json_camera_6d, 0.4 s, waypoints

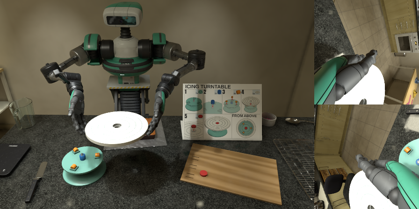R -261 31 939, 84 29 -47, -41 90 -17, 26, tips 69 87 87, 31 123 116, 5 134 119, -20 126 113, -45 106 98. L -64 33 940, -86 27 -43, -38 -90 20, 27, tips 68 -87 86, 31 -125 114, 6 -134 119, -21 -126 113, -45 -106 98. Base. Camera 787, 0 -88 -48
{"right": {"position": [-0.261, 0.031, 0.939], "rotation": [-0.367, -0.334, -0.868, -0.410, 0.896, -0.171], "gripper": 0.026, "thumb": [0.069, 0.087, 0.087], "index": [0.031, 0.123, 0.116], "middle": [0.005, 0.134, 0.119], "ring": [-0.020, 0.126, 0.113], "little": [-0.045, 0.106, 0.098]}, "left": {"position": [-0.064, 0.033, 0.940], "rotation": [0.338, -0.333, -0.880, -0.381, -0.904, 0.196], "gripper": 0.027, "thumb": [0.068, -0.087, 0.086], "index": [0.031, -0.125, 0.114], "middle": [0.006, -0.134, 0.119], "ring": [-0.021, -0.126, 0.113], "little": [-0.045, -0.106, 0.098]}, "base": [0.000, 0.000, 0.000]}

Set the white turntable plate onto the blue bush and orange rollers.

{"right": {"position": [-0.261, 0.030, 0.938], "rotation": [-0.369, -0.333, -0.868, -0.409, 0.897, -0.170], "gripper": 0.026, "thumb": [0.068, 0.087, 0.087], "index": [0.032, 0.127, 0.112], "middle": [0.005, 0.134, 0.119], "ring": [-0.020, 0.127, 0.114], "little": [-0.044, 0.104, 0.100]}, "left": {"position": [-0.065, 0.033, 0.940], "rotation": [0.338, -0.335, -0.879, -0.380, -0.903, 0.198], "gripper": 0.028, "thumb": [0.068, -0.087, 0.086], "index": [0.032, -0.128, 0.110], "middle": [0.006, -0.135, 0.119], "ring": [-0.019, -0.123, 0.115], "little": [-0.044, -0.106, 0.098]}, "base": [-0.001, -0.021, 0.000]}
